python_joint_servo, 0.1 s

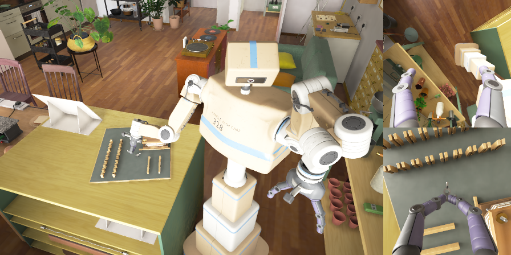R joints 35 1 74 80 59 -58 10, 280 -605 82, 18 -25 -95, -82 -58 0, 0, tips 0 -9 146, 0 7 146. L joints 157 2 127 76 85 73 -57, 338 425 615, 0 0 -100, 0 -100 0, 126, tips 0 75 146, 0 -74 147. Torso joints 746. Base. Camera 816 540 1241, -53 -57 -63, -73 68 -1
right.servo_j([0.610, 0.012, 1.285, 1.402, 1.030, -1.019, 0.171])
right.gripper.move(0.000)
right.move_thumb(0.000, -0.009, 0.146)
right.move_index(0.000, 0.007, 0.146)
left.servo_j([2.745, 0.028, 2.212, 1.334, 1.478, 1.269, -0.992])
left.gripper.move(0.126)
left.move_thumb(0.000, 0.075, 0.146)
left.move_index(0.000, -0.074, 0.147)
torso.move(0.746)
base.move(0.000, 0.000, 0.000)

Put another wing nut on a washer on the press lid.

right.servo_j([0.447, 0.120, 1.227, 1.432, 0.975, -1.368, -0.162])
right.move_thumb(0.000, -0.002, 0.142)
right.move_index(0.000, -0.003, 0.141)
left.servo_j([2.744, 0.029, 2.213, 1.332, 1.477, 1.269, -0.992])
